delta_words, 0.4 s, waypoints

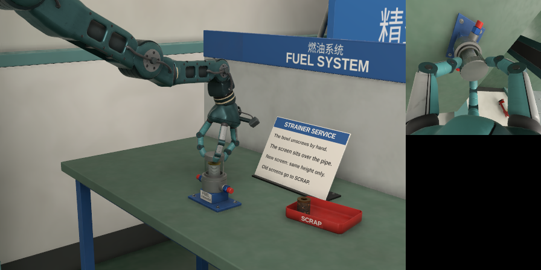R 33 426 1432, -24 96 -16, -79 -29 -54, 50, tips 0 -33 152, 30 17 152, -28 16 152. Base. Camera 567, 0 25 97, 100 0 0

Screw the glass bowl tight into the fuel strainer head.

R left 1 up 1 near 2 cw 43 close 15t500528488i466480481m533481481 B500500500
